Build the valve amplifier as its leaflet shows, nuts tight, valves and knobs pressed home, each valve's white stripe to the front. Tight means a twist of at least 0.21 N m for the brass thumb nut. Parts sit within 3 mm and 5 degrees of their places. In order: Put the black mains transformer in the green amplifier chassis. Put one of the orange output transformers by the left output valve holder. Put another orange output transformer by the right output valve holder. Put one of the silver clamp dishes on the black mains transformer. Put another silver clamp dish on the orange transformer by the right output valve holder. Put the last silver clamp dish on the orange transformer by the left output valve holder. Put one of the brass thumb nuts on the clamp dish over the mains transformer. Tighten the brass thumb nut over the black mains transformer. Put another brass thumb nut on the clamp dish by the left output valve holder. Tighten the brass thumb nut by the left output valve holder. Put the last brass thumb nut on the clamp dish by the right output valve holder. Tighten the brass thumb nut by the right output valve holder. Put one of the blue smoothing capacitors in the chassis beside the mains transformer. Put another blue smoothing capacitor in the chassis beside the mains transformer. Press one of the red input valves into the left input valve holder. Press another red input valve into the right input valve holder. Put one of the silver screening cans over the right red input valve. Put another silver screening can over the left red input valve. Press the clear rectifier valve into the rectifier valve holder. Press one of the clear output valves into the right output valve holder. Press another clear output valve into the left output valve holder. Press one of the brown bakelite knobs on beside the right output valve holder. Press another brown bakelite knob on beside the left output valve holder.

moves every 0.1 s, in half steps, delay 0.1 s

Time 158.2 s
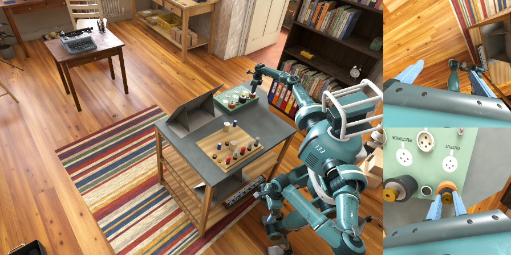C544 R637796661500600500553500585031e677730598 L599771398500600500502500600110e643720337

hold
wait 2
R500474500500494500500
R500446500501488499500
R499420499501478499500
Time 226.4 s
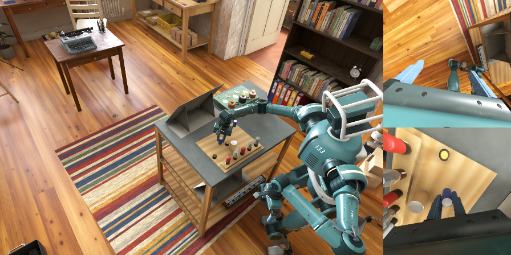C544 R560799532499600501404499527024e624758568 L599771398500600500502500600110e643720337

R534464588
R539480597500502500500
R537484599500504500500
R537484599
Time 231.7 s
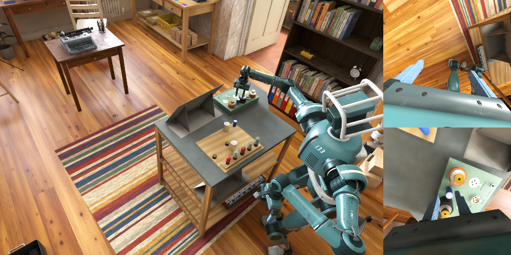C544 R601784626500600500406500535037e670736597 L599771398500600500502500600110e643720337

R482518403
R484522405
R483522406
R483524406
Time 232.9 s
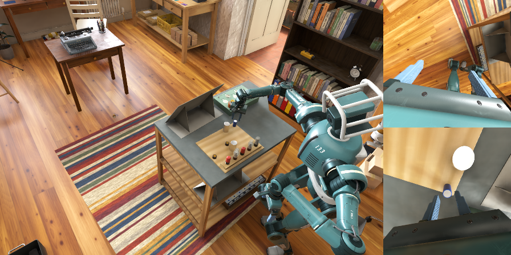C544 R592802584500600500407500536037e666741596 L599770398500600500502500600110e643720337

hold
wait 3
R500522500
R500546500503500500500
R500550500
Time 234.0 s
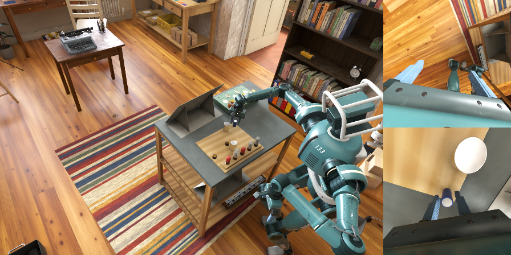C544 R592812584500600501406500535037e665744596 L599771398500600500502500600110e643720337

R500500500500500500483
hold
hold
hold
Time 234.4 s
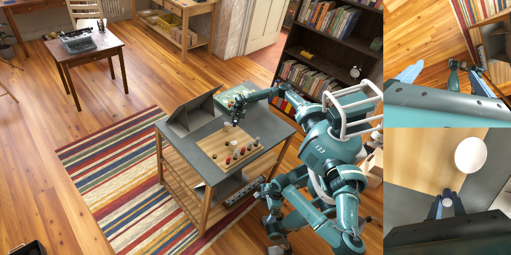C544 R592812584500600501406500535024e665744596 L599771398500600500502500600110e643720337

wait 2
R500468500
R503438506
R513424528
R524428551
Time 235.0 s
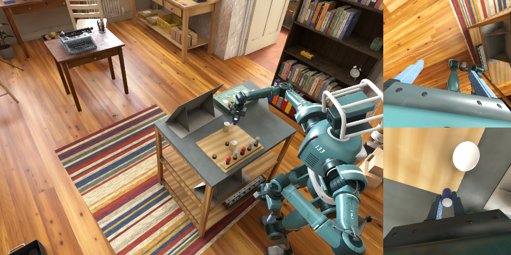C544 R593803585500600501406499535024e668740597 L599771398500600500502500600110e643720337

R535442572
R541458583
R541464589
R541464589
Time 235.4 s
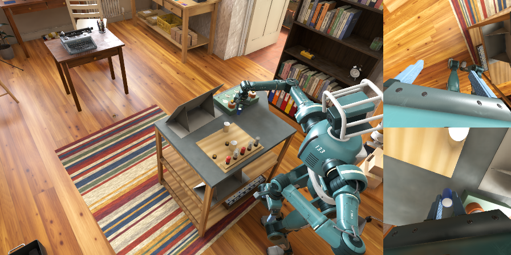C544 R601792601500600501407500536024e677732598 L599771398500600500502500600110e643720337

R541464589
R543466590
R543466590
R543464590
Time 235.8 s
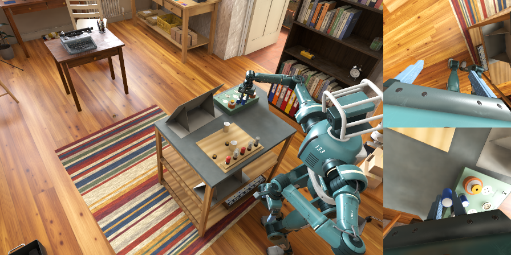C544 R611784621500600500407500536024e683727598 L599771398500600500502500600110e643720337

R541464589
R544470588
R543490587500500500500
R538516583
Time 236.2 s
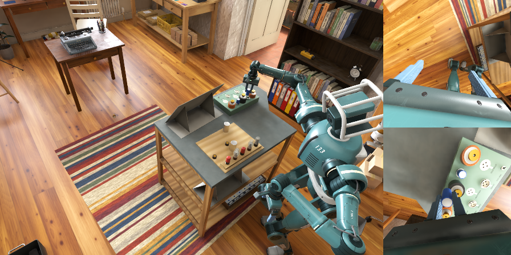C544 R620777637500600500407500536024e683727598 L599771398500600500502500600110e643720337

R526552558
R513574531
R505568513
R502546504
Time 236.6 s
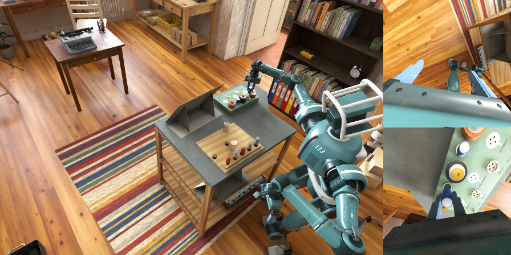C544 R626787650500600500407500536024e680730598 L599771398500600500502500600110e643720337

R500522500
hold
hold
hold
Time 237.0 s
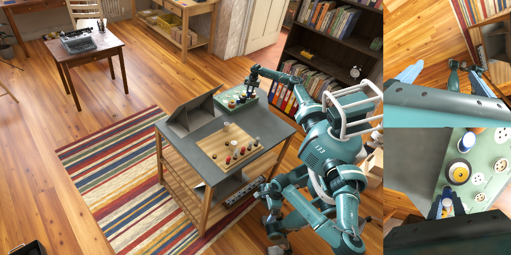C544 R626793651500600500407500535024e679730598 L599771398500600500502500600110e643720337

hold
hold
R500500500
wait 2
R500512500
R500522500
R500524500
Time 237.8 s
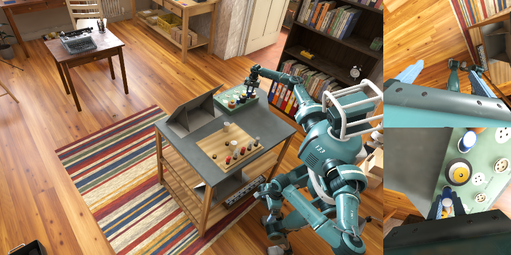C544 R626795651500600500407500536024e679731598 L599771398500600500502500600110e643720337

R500518500
R500516500
R500516500
R500514500
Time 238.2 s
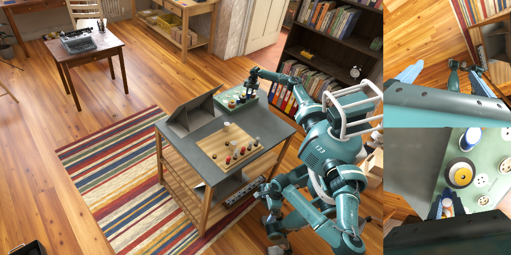C544 R626799651500600500407500536024e679732598 L599771398500600500502500600110e643720337

R500512500
R500508500
hold
hold
hold
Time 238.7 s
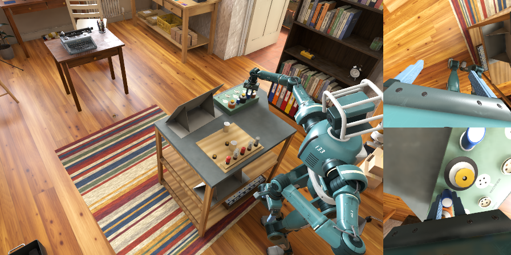C544 R626800651500600500407500536024e678732598 L599771398500600500502500600110e643720337

hold
R500502500500500500510
R500502500500500500508
hold
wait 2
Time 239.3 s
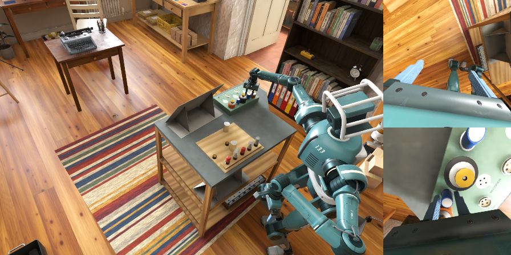C544 R626801651500600500407500535034e678732598 L599771398500600500502500600110e643720337

hold
hold
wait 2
R499478499
R499456499
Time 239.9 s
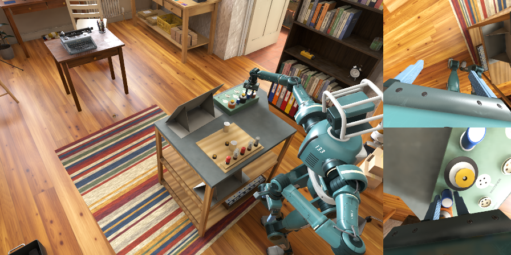C544 R626801651500600500407500536032e678732598 L599771398500600500502500600110e643720337

R500444500
R500444500
R500454500
R500470500
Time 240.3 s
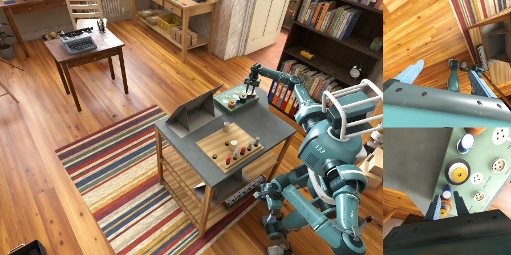C544 R626790651500600500407500536032e680730598 L599771398500600500502500600110e643720337

R500486500
hold
hold
hold
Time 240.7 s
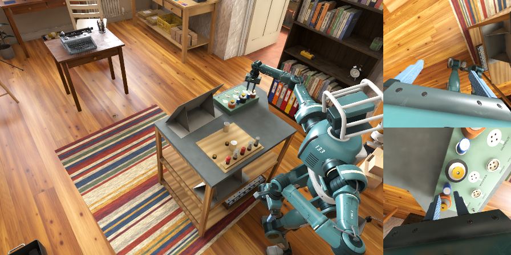C544 R626786651500600500407500536032e680729598 L599771398500600500502500600110e643720337

B501501495
B504505482
B508510465
B511514450
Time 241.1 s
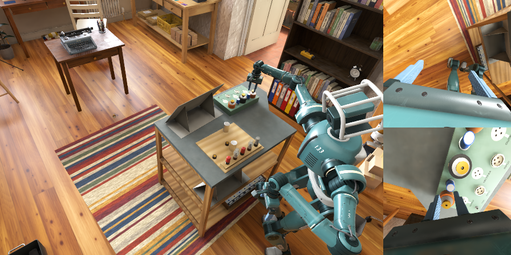C544 R635786652500600500409500541032e685729597 L594770401500600500507500600110e635720338

B513517441
B514517439
B513516444
B510512455
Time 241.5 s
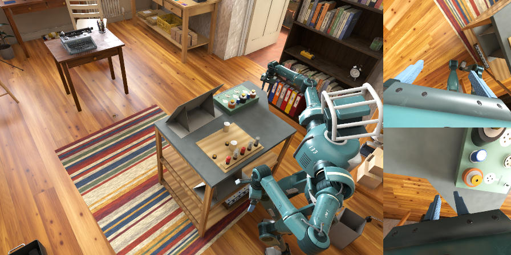C544 R659786652500600500416500554032e699729591 L580771411500600500523500597110e614720342

R500500500 B506508472
hold
hold
hold
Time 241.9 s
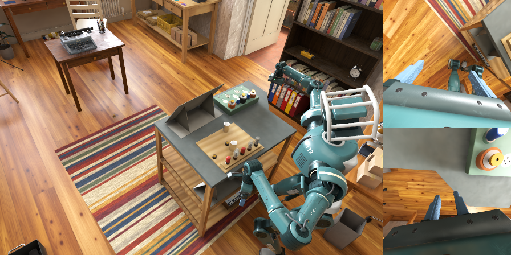C544 R670786651500600500420500560032e708729586 L574771416500600500529500596110e600720346

hold
hold
L499502518500476500460
L498504538500452500460
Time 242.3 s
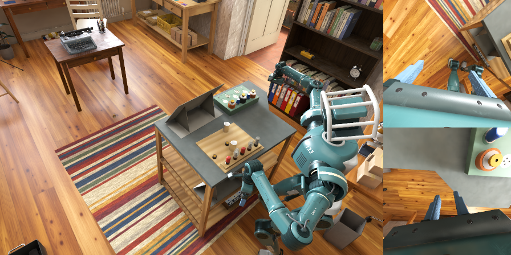C544 R670786651500600500420500560032e708729586 L574771416500600500527500596110e601720346

L494508554500436500460
L494508560500426500460
L495508563500420503460e461480551
L495508563500420503460e464478554
